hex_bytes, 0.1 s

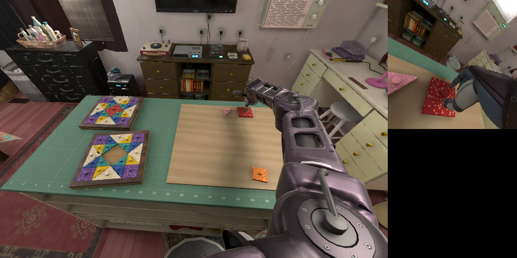R 283 525 635, 0 100 0, 41 0 91, 17, tips 12 19 104, 13 60 105, 5 36 62, -8 34 55, -18 33 50. Base. Head -28 48. Camera 1422, 0 74 67, 100 0 0

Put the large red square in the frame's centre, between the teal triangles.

7FD7FE846800800800DEA8008198008017DD800800800800800800800800800800800800800800800
